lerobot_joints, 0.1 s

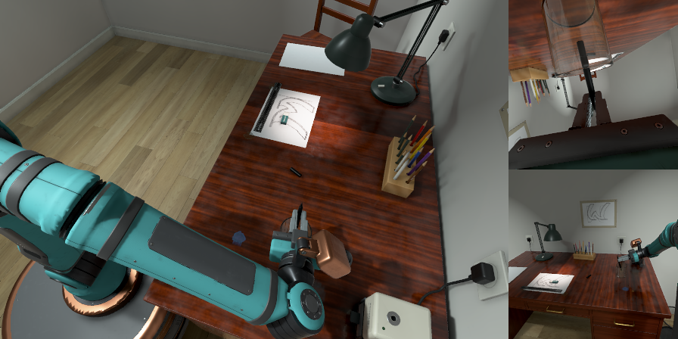R joints 47 10 113 73 87 -124, 635 -301 140, 62 74 -27, -77 64 0, 10. Camera 399 -502 726, 29 52 -81, 87 -50 0
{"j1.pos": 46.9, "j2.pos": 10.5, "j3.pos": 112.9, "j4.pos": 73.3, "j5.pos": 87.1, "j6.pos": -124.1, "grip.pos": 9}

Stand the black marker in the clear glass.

{"j1.pos": 46.9, "j2.pos": 11.9, "j3.pos": 114.4, "j4.pos": 73.3, "j5.pos": 86.1, "j6.pos": -127.0, "grip.pos": 0}
